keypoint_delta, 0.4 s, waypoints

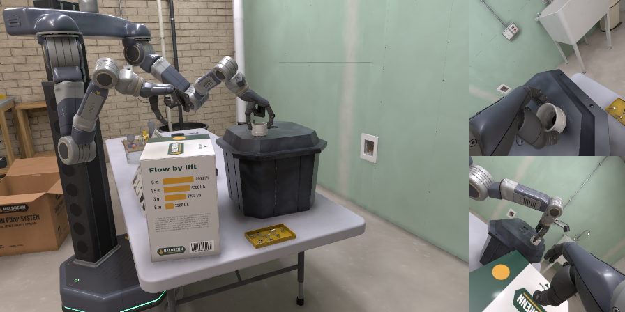R -195 172 1085, 38 91 18, 82 -42 38, 67, tips 15 6 125, 24 88 125, 7 87 125, -10 40 66, -21 39 59. L 82 251 1244, 0 100 0, -97 0 -23, 52, tips 15 -13 124, 24 -80 125, 6 -80 125, -9 -40 63, -21 -40 57. Base. Camera 1107, -1 28 96, 100 4 0

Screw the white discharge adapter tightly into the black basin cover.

R500500501496502497504498500t501499499i500500501m499500500r500500500l500500500 L501501501520499548476499452t500497500i500501500m500502500r499499498l500500499 B500500500
